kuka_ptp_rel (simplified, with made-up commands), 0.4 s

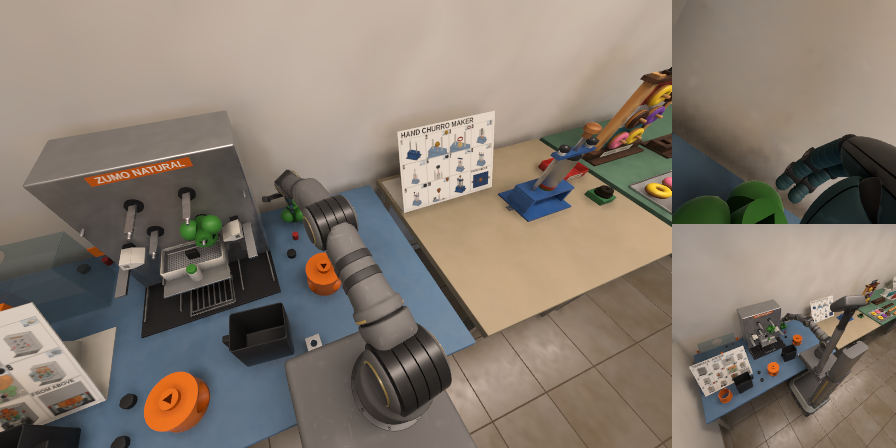R joints -6 68 -1 54 -26 26 41, 701 42 87, 0 0 -100, 97 -25 0, 58, tips 12 4 104, 18 75 106, 4 75 105. Torso joints 577. Base. Camera 12 132 784, 60 -23 -77, -36 -93 0

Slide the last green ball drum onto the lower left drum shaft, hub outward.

PTP_REL {A1 -0.15, A2 0.74, A3 -0.23, A4 -0.38, A5 -0.02, A6 -0.33, A7 0.29}
